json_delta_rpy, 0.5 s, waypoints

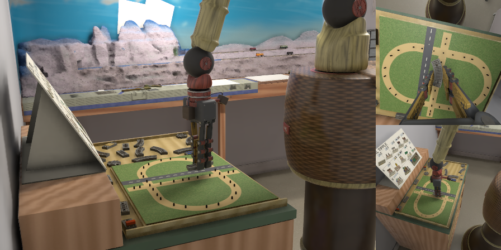R 502 181 73, 0 -1 -100, -52 85 -1, 24. Base. Camera 595 1295 468, -5 -97 -25, -100 6 -3

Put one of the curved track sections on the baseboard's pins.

{"arm": {"position": {"x": -33.6, "y": 119.4, "z": -0.5}, "rotation": {"roll": 0.8, "pitch": 0.1, "yaw": 5.6}, "grip": 0.11}, "base": {"forward": 0.2, "left": -0.1, "turn_left": 0.0}}
